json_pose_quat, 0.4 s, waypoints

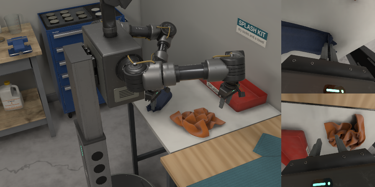R 564 -201 972, -5 16 -99, -95 -31 0, 44. L 284 79 856, 0 0 -100, -80 -60 0, 5. Base. Camera -326 -1337 1990, 29 78 -56, 92 -38 -5
{"right": {"position": [0.564, -0.201, 0.972], "rotation": [0.052, -0.807, 0.584, 0.069], "gripper": 0.044}, "left": {"position": [0.284, 0.079, 0.856], "rotation": [0.001, 0.896, -0.445, 0.000], "gripper": 0.005}, "base": [0.000, 0.000, 0.000]}

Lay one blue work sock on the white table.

{"right": {"rotation": [0.052, -0.809, 0.581, 0.069]}, "left": {"position": [0.298, 0.100, 0.894], "rotation": [0.002, 0.915, -0.404, 0.001], "gripper": 0.000}}
